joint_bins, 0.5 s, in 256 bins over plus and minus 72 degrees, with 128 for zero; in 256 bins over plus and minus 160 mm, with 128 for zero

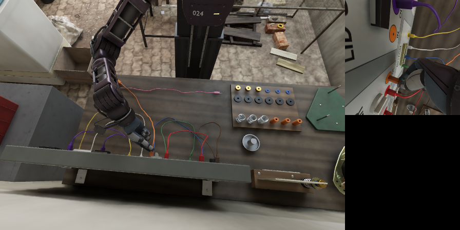R joints 38 42 -29 97 68 -71 148, 573 -157 217, 56 80 -22, -1 -26 -97, 0, tips 9 35 105, 13 48 107, 5 38 53, -8 36 48, -18 35 43. Torso joints 788. Base. Camera 651 -64 739, -36 -6 -93, -9 100 -3

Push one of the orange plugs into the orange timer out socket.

127 128 128 128 128 128 128 0 128 129 128 128 128 128 128 128 128 128 128 128 128 128 127 128 128 128 128
